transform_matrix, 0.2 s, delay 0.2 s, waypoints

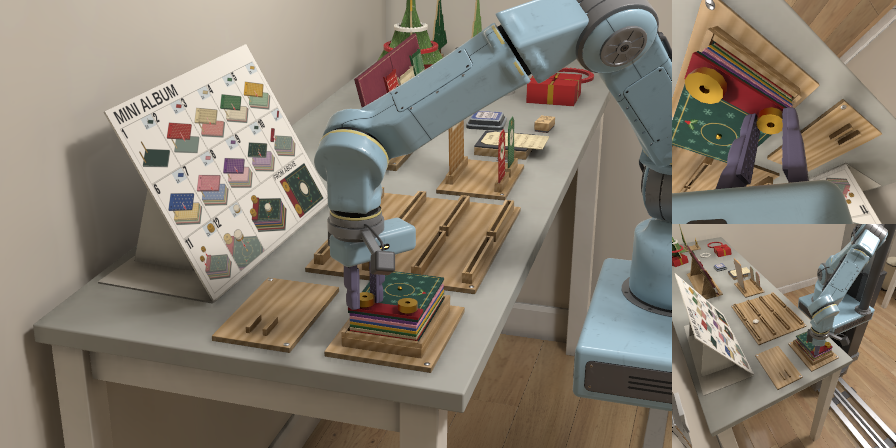R 436 385 68, 0 1 -100, 63 78 0, 23. Camera 27 1584 683, 32 -87 -38, -94 -33 -2
matrix: -0.779 0.627 -0.002 0.436 0.627 0.779 0.006 0.385 0.005 0.003 -1.000 0.068; gripper: 0.023

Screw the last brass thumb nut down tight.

matrix: -0.041 0.999 -0.004 0.439 0.999 0.041 0.007 0.377 0.007 -0.004 -1.000 0.066; gripper: 0.018
